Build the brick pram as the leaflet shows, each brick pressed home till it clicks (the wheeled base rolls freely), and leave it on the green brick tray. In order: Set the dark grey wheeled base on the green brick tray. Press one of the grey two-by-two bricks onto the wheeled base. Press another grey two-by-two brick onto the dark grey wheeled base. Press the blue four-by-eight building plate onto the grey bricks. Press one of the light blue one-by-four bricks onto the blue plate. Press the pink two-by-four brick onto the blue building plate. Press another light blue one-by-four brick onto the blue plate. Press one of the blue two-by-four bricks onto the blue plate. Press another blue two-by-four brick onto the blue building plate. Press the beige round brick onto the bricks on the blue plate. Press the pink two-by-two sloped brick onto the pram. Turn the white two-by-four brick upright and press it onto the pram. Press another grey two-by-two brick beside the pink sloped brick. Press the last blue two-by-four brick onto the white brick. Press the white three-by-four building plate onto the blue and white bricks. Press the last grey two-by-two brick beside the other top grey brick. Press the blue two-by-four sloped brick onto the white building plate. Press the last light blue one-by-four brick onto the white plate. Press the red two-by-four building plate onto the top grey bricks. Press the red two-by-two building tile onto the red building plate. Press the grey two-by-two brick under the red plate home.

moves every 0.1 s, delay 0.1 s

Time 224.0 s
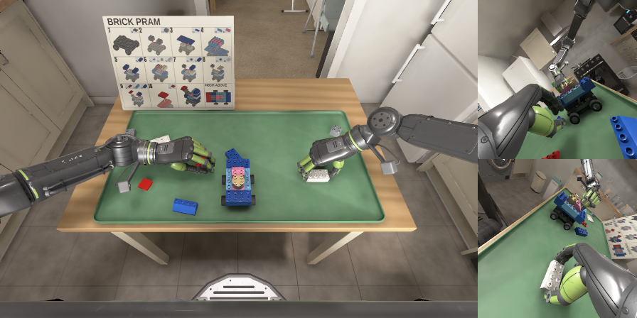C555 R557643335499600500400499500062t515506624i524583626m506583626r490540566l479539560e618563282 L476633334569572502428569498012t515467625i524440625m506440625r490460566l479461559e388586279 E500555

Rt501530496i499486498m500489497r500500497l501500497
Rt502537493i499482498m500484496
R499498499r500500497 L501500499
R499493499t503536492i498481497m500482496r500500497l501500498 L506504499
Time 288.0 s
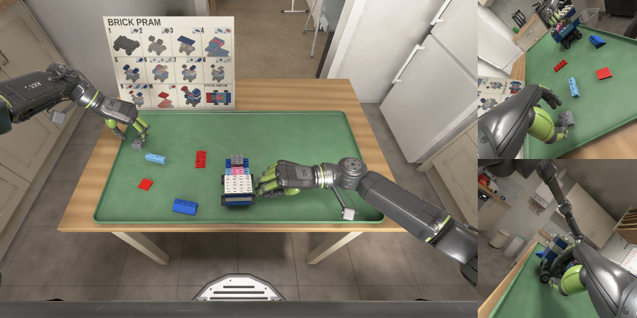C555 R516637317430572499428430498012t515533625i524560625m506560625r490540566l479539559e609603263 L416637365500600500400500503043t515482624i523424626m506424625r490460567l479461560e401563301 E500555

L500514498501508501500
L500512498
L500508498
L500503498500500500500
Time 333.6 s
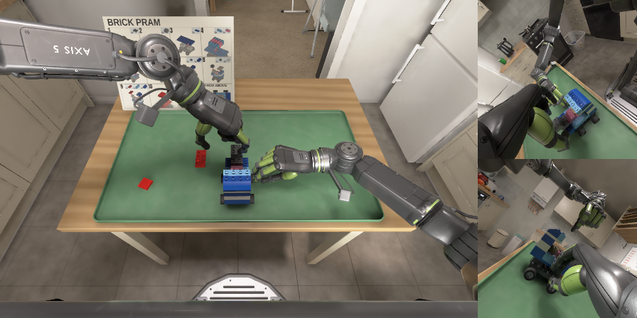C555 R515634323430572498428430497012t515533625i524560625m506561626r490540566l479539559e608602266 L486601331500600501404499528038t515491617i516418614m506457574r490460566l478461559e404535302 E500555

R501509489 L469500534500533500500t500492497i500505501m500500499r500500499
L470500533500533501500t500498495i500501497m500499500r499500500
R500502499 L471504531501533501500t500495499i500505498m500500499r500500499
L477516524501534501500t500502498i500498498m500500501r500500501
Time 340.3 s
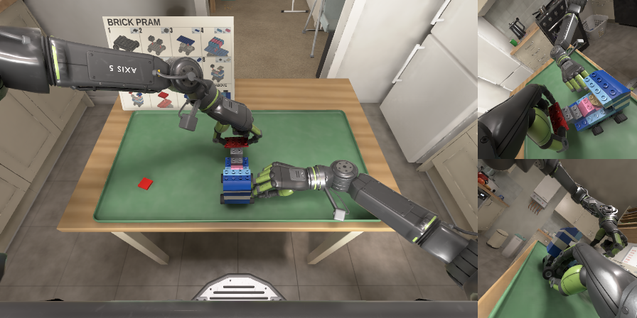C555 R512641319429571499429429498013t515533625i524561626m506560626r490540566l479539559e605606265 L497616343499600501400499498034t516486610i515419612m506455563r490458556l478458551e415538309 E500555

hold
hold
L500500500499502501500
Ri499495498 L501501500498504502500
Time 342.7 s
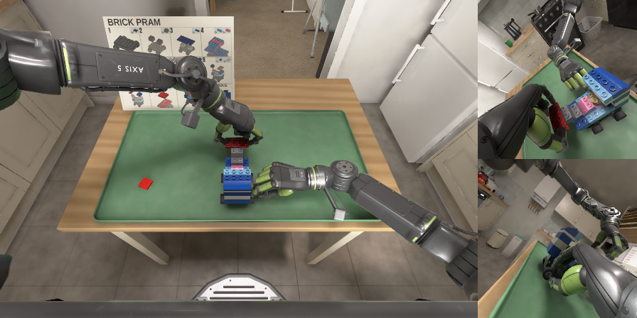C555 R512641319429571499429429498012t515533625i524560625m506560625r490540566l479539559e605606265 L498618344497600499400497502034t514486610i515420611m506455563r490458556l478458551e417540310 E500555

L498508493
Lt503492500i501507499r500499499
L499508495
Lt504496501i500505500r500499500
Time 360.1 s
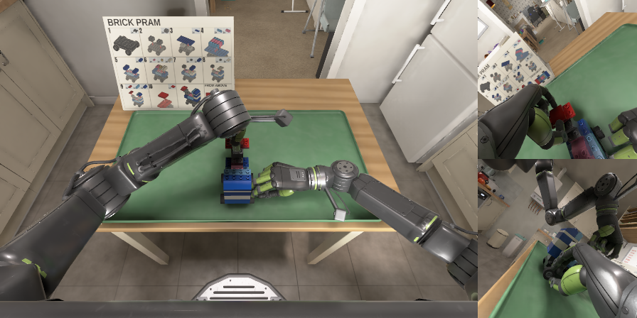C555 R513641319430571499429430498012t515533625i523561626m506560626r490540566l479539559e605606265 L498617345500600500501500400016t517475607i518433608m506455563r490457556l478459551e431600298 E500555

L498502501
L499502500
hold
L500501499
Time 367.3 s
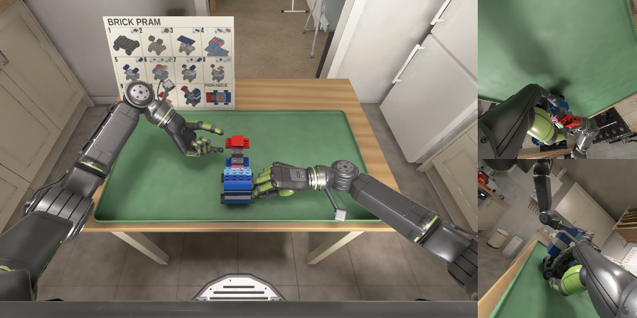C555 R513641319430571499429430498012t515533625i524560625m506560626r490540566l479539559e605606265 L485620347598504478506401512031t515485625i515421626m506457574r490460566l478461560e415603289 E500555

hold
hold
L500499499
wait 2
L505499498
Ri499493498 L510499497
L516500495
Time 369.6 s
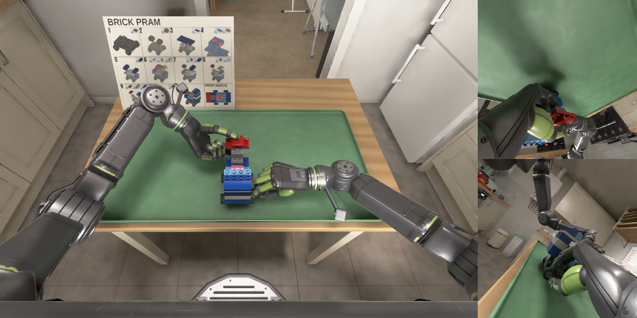C555 R513641319430571499429430498012t515533625i524560625m506560626r490540566l479539559e605606265 L495620345598504479506401512021t516478625i515427626m506457574r490460566l478461560e419606289 E500555

Lt500495500i500506500
Lt500494499i500501499
Li500506499r500500499
Lt500487496i501515496m500500498r500500497l500500498
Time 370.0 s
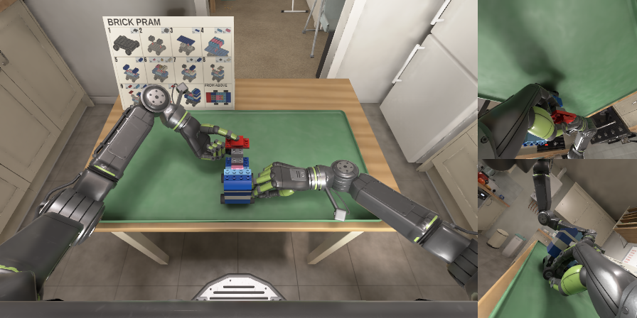C555 R513641319430571499429430498012t515533625i524560625m506560626r490540566l479539559e605606265 L495620345598504479506401512017t516475625i515428626m506457574r490460566l478461560e419606288 E500555

Lt501478493i503525493m500500497l501500497
Lt502473490i505530489m500500497r500500497
Li505528490m500500497r500500497l501499497
L500499500501500500500t502475491i504528490m500500497r500500497
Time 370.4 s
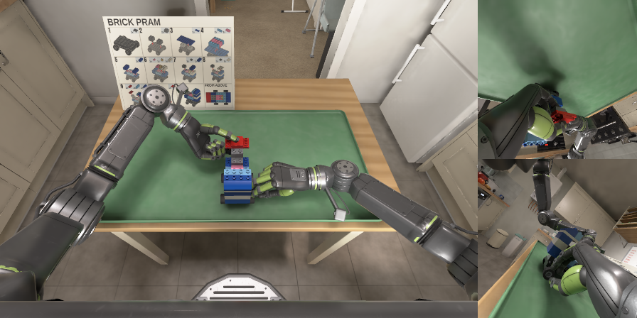C555 R513641319430571499429430498012t515533625i524560625m506560626r490540566l479539559e605606265 L495620345598504479507401512012t516471624i516432625m506457571r490460563l479461557e419606288 E500555

L500500500m500500497r500500497l501499498
Lm500500497r500500497l500500498
Lt502475491m500500497l500500498
L499500499m500500497r500499497l500500498
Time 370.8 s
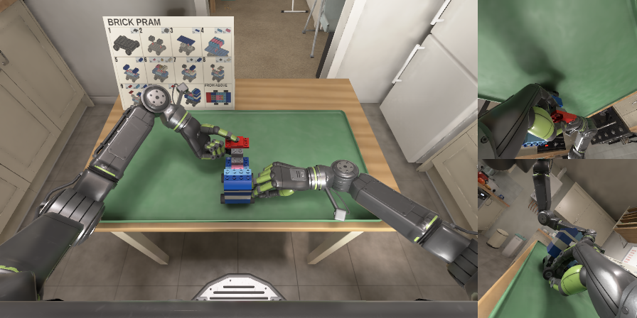C555 R513641319430571499429430498012t515533625i524560625m506560626r490540566l479539559e605606265 L495620345598504479507401511012t516472624i515433625m507457567r490460559l479460554e419606288 E500555

Ri498493499 Lm500500497l500499498
hold
L500500500m500499498r500499499l500499499
Ri499493498 Ll500499499
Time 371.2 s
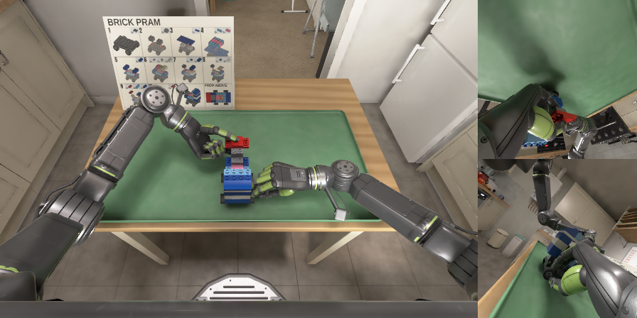C555 R513641319430571499429430498012t515533625i523560626m506560626r490540566l479539559e605606265 L495620345598504479506401511012t516472624i515433625m507456564r490459557l478459552e419606288 E500555

Lm500499499r499499499
Lr499499499
Ri500493497 Lt500486496i502514496
Lt499500500i500501500r501500501
Ri500494497 Lt500502500i500498500r501501501
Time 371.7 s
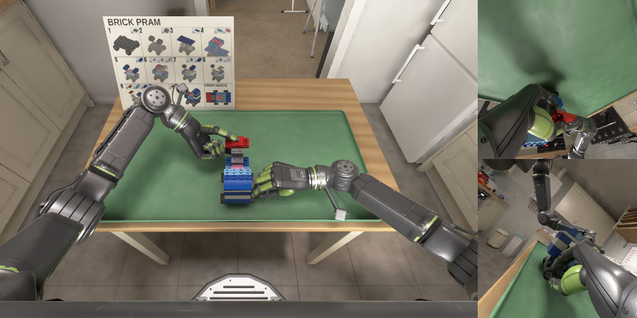C555 R513641319430571499429430498012t515533625i524560626m506560626r490540566l479539559e605606265 L495621345598504479507401512014t516473624i515432625m507455563r490458556l478458551e419606289 E500555

Lt500503500i500496500
Lt500511500i500490500m500501503r500501502l500501502
Lt500514500i501487500m500501507r499500504l501502503
Lt500510500i501493500m500502507r499501504l501502506
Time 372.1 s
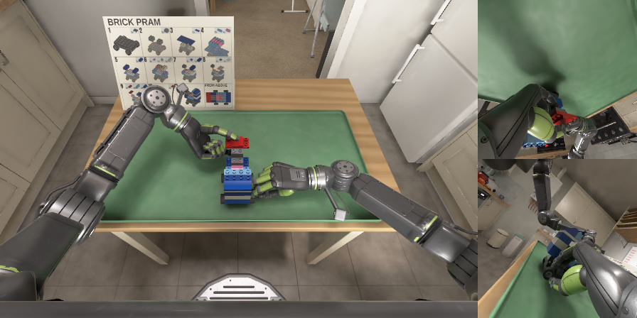C555 R513641319430571499429430498012t515533625i524560625m506560626r490540566l479539559e605606265 L495621345598504479507401511028t515483624i515422625m507456566r490459559l478459553e419606288 E500555

Lt499503500m500500506l500500504
Lt500499500m500500505r500501505l500500502
Ll500500502
L497499499r500499503
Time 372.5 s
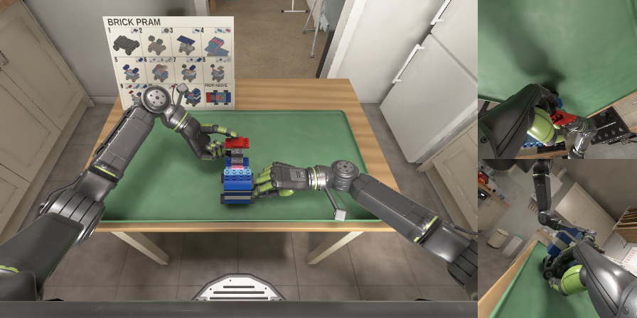C555 R513641319430571499429430498012t515533625i524560625m506560626r490540566l479539559e605606265 L495621345598504479507401511032t515486624i515420625m507457573r490460564l478460557e419606288 E500555

L492499500r500500502l500500502
L484498503r500500501
L475498505
L474498505m500500501l501501501
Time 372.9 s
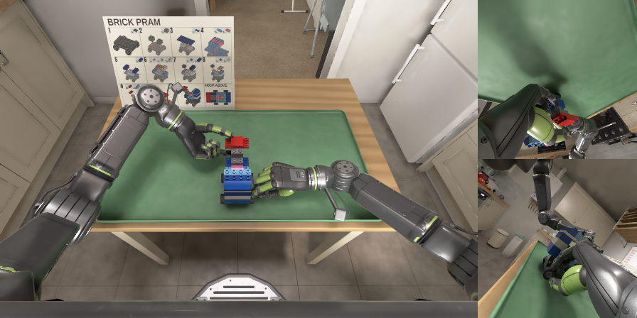C555 R513641319430571499429430498012t515533625i524561625m506560626r490540566l479539559e605606265 L489620346598504479507401511032t515486624i515420625m507457574r490460566l478460559e416605288 E500555

L480498503
L489498502
Ri498493499
L499499499
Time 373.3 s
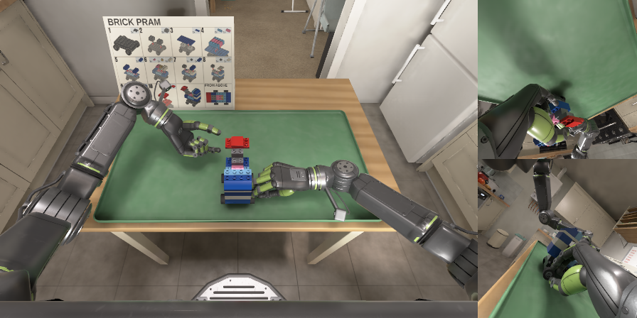C555 R513641319430571499429430498012t515533625i524560625m506560626r490540566l479539559e605606265 L483620348598504479507401511032t515486624i515420625m507457575r490460566l479461560e414603288 E500555

hold
hold
L500492499t500503500i500498500
L500484499501501500500
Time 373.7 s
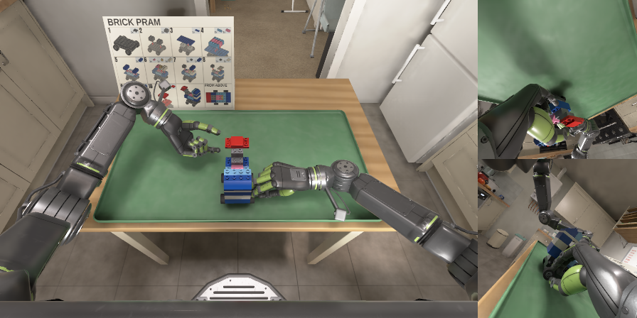C555 R513641319430571499429430498012t515533625i523560626m506560626r490540566l479539559e605606265 L483619348598504479507401511032t515486624i515420625m507457575r490460566l479461560e414603288 E500555

L501475500506504500500
L502470500512508500500
Ri500494498 L503471501520513499500
Ri500494497 L505478501527517498500
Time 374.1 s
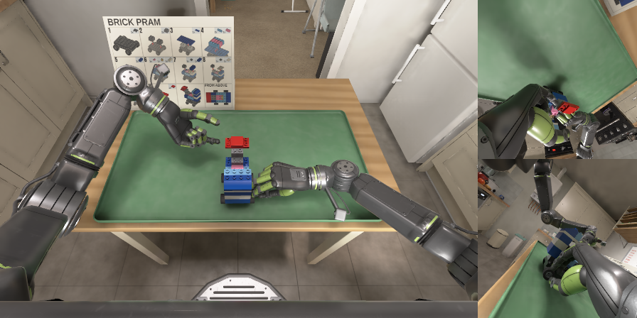C555 R513641319430571499429430498012t515533625i523560626m506560626r490540566l479539559e605606265 L484608348595508469507400493036t515488624i515418625m507457575r490460566l479461560e413599291 E500555

L508484500530520498500
L511488499530521499500
L514491499530521500500
L515494498530521500500
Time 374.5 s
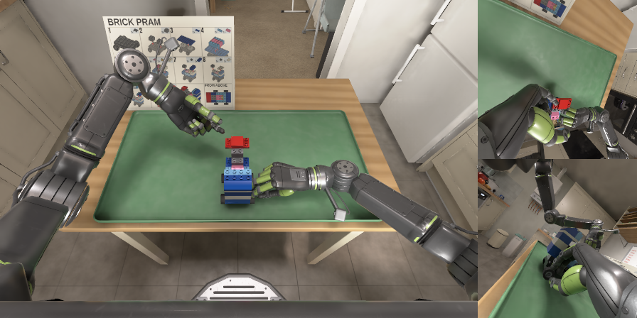C555 R513641319430571499429430498012t515533625i524560625m506560626r490540566l479539559e605606265 L488603347582526449496414450036t515488624i515418625m507457575r490460566l479461560e415596295 E500555

L515495498529522500500
L514496497529522500500
L514496497529523501500
L514497497528523502500
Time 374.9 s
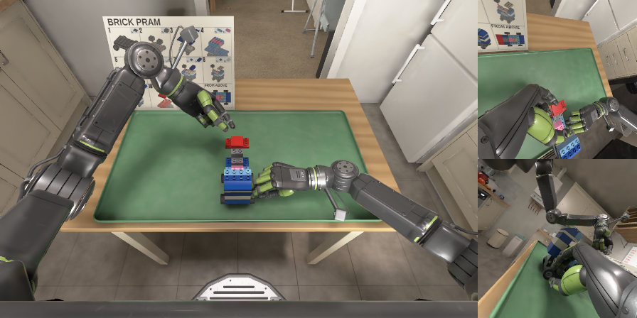C555 R513641319430571499429430498012t515533625i524560625m506560626r490540566l479539559e605606265 L493603346562552441475442423036t515488624i515418625m507457575r490460566l479461560e418595297 E500555

L514496496528523502500
L514496495528523501500
L513497495528523502500
Ri498493499 L513497495528523503500
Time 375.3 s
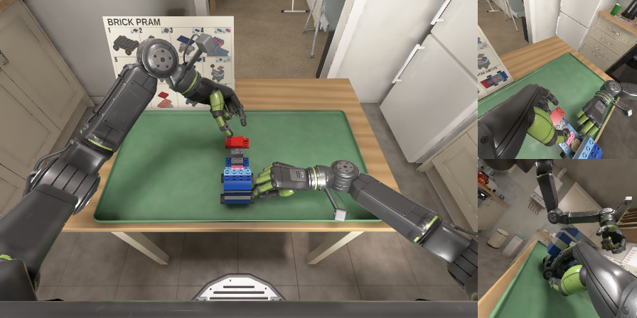C555 R513641319430571499429430498012t515533625i524561625m506560626r490540566l479539559e605606265 L498603345540577450448475418036t515488624i515418625m507457575r490460566l479461560e420594299 E500555

L514497494528523503500
L515498494528523503500
Ri499493498 L515500494528523504500
L514503493527523504500
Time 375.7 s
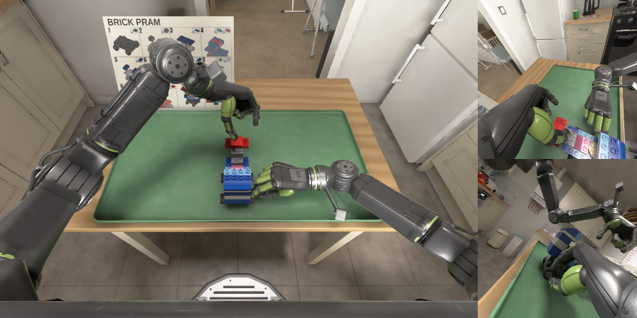C555 R513641319430571499429430498012t515533625i523560626m506560626r490540566l479539559e605606265 L504603344522595476423502437036t515488624i515418625m507457575r490460566l479461560e421593300 E500555

L510508494525522504500
L505512495521518503500
L502512497515512502500
Ri499493497 L500510498508507501500
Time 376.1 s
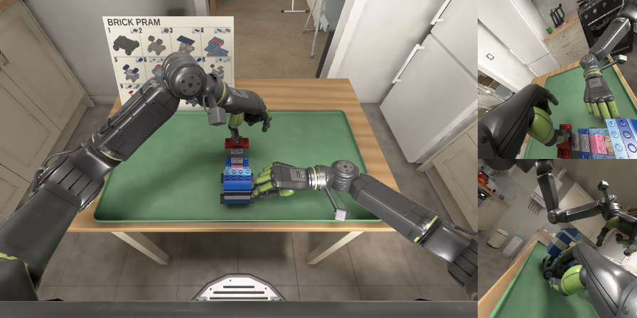C555 R513641319430571499429430498012t515533625i523560626m506560626r490540566l479539559e605606265 L507608343513599502408513462036t515488624i515418625m507457575r490460566l479461560e420595298 E500555

L499506498503503501500
L499501499
hold
hold
hold
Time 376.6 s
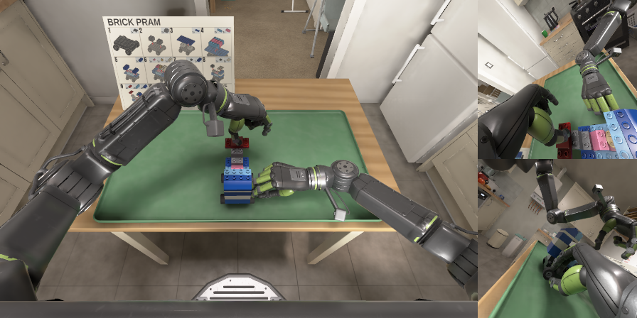C555 R513641319430571499429430498012t515533625i524560625m506560626r490540566l479539559e605606265 L507609343513599505407513465036t515488624i515418625m507457575r490460566l479461560e420595298 E500555

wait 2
R501503499
R501505499
hold
Ri499492498
Ri499491498
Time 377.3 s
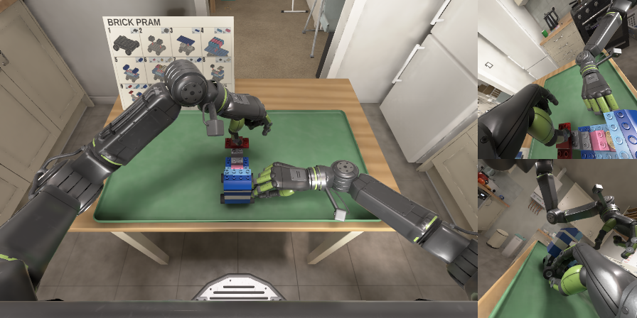C555 R513641319429571499429429498013t515533625i524562625m506560626r490540566l479539559e605606265 L507609343512599505407513465036t515488624i515418625m507457575r490460566l479461560e420595298 E500555

hold
hold
L496508498
Ri498490497 L493516496
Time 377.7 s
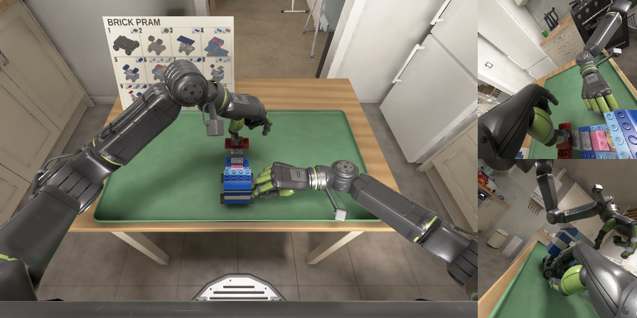C555 R513641319429571499429429498013t515533625i524561626m506560626r490540566l479539559e605606265 L507611343512599505407513465036t515488624i515418625m507457575r490460566l479461560e419596297 E500555

R499504498 L494514497
L498507498
L500507499
Ri498491497 L500511499
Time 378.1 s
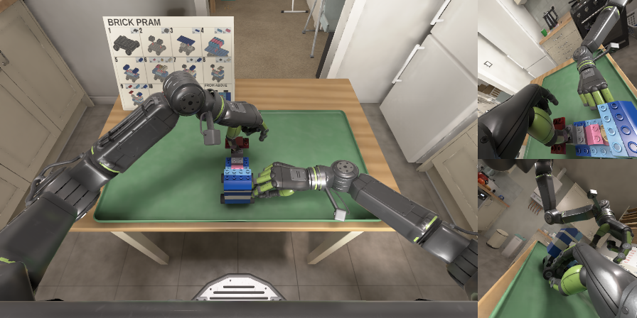C555 R513641319429571499429429498012t515533625i524560626m506560626r490540566l479539559e605606265 L506614343513599505407514465036t515488624i515418625m507457575r490460566l479461560e418598296 E500555

L499514499500500500500
L499517500t500500501
hold
L499512500t500504501
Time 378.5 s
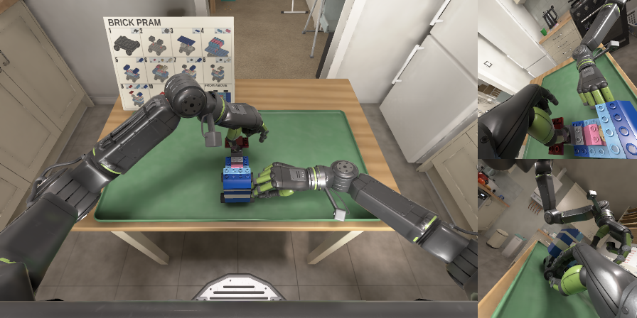C555 R513641319429571499429429498012t515533625i523560625m506560626r490540566l479539559e605606266 L506616343512599506407513465033t515486624i515418625m507457575r490460566l479461560e418598296 E500555

Ri499491497 L499508499
L499503499t501505501
L499499500t501506501
L499496500t501506501
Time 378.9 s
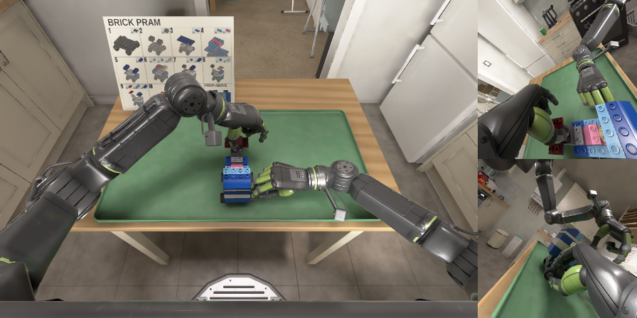C555 R513641319429571499429429498012t515533625i524560626m506560626r490540566l479539559e605606265 L505615343512599505407513465034t515487624i515418625m507457575r490460566l479461560e418598296 E500555

L499492499t501506500
L499489498
L499491498t500502500
Lt500498500
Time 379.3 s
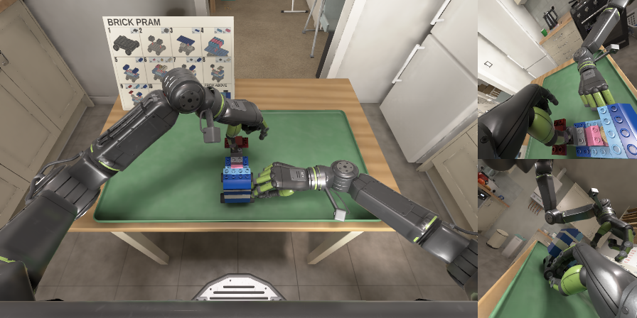C555 R513641319429571499429429498012t515533625i524560625m506560626r490540566l479539559e605606265 L505612343512599505407513465039t515492625i515418625m507457575r490460566l479461560e418597296 E500555

Lt500497500
hold
Rt500495500i498497497m500505500 L500498500t500499500i500498500
R501500499t500483500i498509498m500517500 L499492499
R502496499t500482500i498515498m500518500 L495487499e495492503
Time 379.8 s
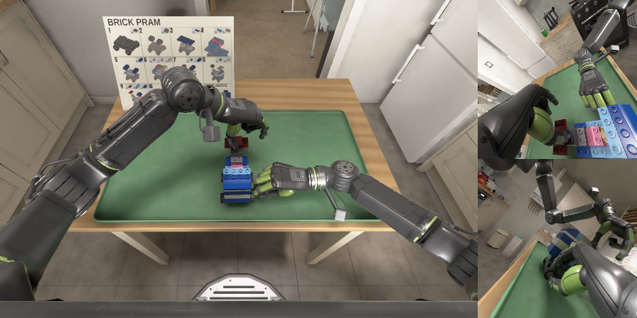C555 R513641319430571499429430498016t515531625i523562625m506562625r490540566l479539559e605606265 L505611343513599505407514465037t515490625i515417625m507457575r490460566l479461560e418596297 E500555

R505490499i499516499m500519500 L478490497500498501500
R510489499t499489500i501512501 L458496494499497502500
R511488499i502505502m500503500 L445502491499495503500
R510488499t500499500m500498500 L439506491499493503500
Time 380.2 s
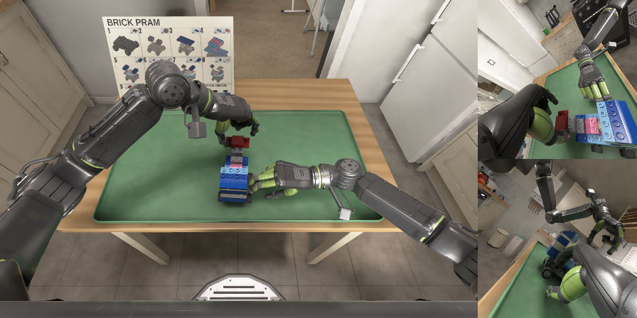C555 R516638319430572499428430498052t515514625i523579624m506582625r490540566l479539559e608603263 L493609341511599505408512462038t515490625i515416625m507457575r490460566l479461560e406594291 E500555

R506486499i501500501 L438508492498492504500
R502482499 L438508492497492504500
R500470500500500499500 L439507492497492504500
R501457500500500496500e516476508 L440507492498492504500
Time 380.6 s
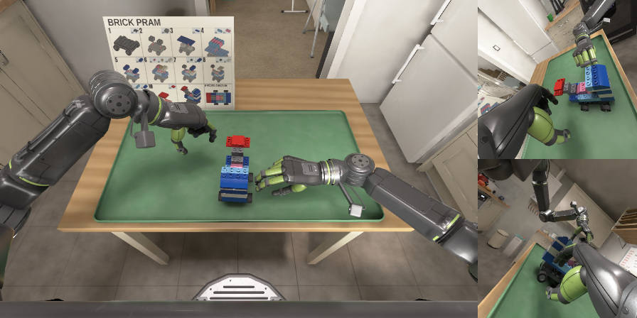C555 R519631319430572499428430498051t515514625i524579625m506580625r490540566l479539559e612599263 L467612338505600503413506450038t515490625i515416625m507457575r490460566l479461560e388590276 E500555

R505451502500502487500e522460514 L444507493498493504500
R512454504500504478500 L451506493498495503500
R524469509499507473500 L465504495499497502500
R535486513498511473500 L479502497500498501500
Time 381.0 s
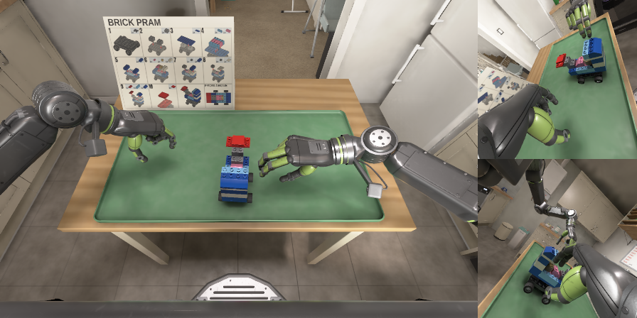C555 R523613321449586502414449501051t515514625i524579625m506580625r490540566l479539559e621581269 L444615335500600501418501442038t515490625i515416625m507457575r490460566l479461560e378583264 E500555

R540495515497515475500 L491500499
R542498515496518477500
R543498515495521481500 L500499499
R543499515495523485500
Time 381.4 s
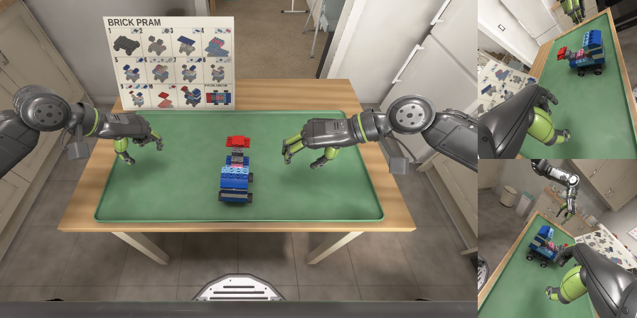C555 R542612327485599505404484524051t515514625i524579625m506580625r490540566l479539559e625569268 L440616334500600501419500442038t515490625i515416625m507457575r490460566l479461560e376582262 E500555

R542500515496522490500
R537502513497519494500
R524507508498513497500
R510511503499507498500
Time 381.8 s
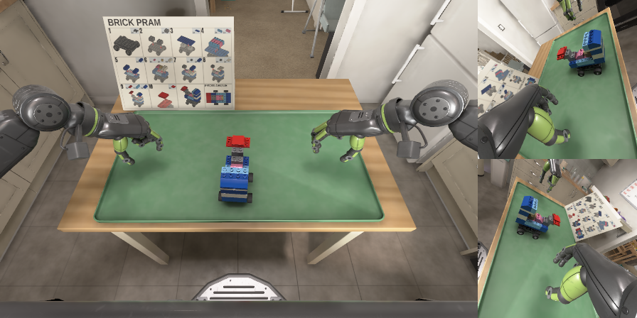C555 R559613334499600501415498553051t515514625i524579625m506580625r490540566l479539559e628566264 L440616334500600501419500442038t515490625i515416625m507457575r490460566l479461560e376582262 E500555

R502507500
hold
hold
hold
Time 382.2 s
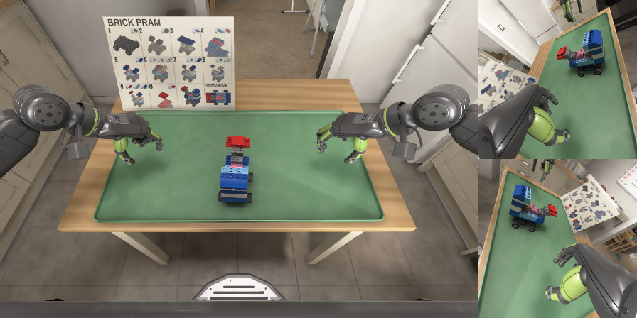C555 R560615334500600500417500556051t515514625i524579625m506580625r490540566l479539559e628566263 L440616334500600500419500442038t515490625i515416625m507457575r490460566l479461560e376582262 E500555

hold
hold
hold
hold
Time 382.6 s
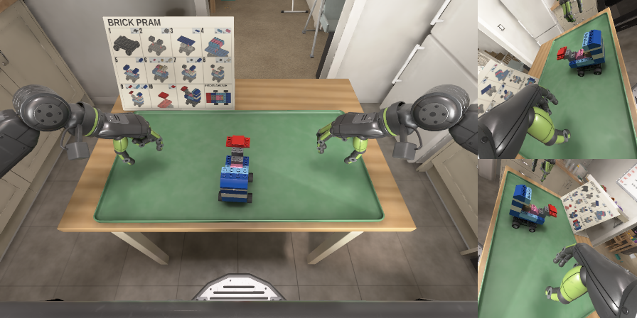C555 R560615334500600501417500556051t515514625i524579625m506580625r490540566l479539559e628566264 L440616334500600501419500442038t515490625i515416625m507457575r490460566l479461560e376582262 E500555

hold
hold
hold
hold
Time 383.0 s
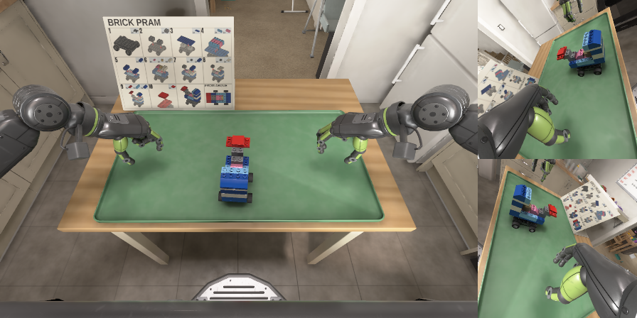C555 R560615334500600501417500556051t515514625i524579625m506580625r490540566l479539559e628566264 L440616334500600500419500442038t515490625i515416625m507457575r490460566l479461560e376582262 E500555

done
